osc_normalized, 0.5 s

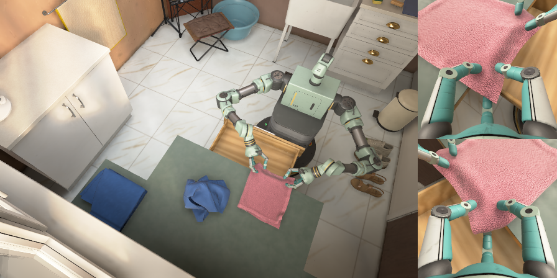R 604 -78 814, 44 64 -63, 53 -75 -39, 42, tips 0 -31 146, 24 14 145, -25 14 146. L 603 91 815, 45 -64 -62, -53 -76 39, 27, tips 0 24 144, 18 -10 143, -18 -10 144. Base. Camera 1254 -57 2183, -43 -23 -87, -47 88 0

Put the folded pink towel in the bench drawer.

[-0.033, -0.019, 0.012, 0.000, 0.000, 0.000, 0.57, 0.000, 0.032, 0.004, -0.010, -0.006, 0.006, 0.021, -0.010, 0.007, -0.029, 0.017, 0.011, 0.000, 0.000, 0.000, 0.67, 0.000, -0.024, 0.005, -0.016, 0.007, 0.007, 0.019, 0.006, 0.008, 0.000, 0.000, 0.000]
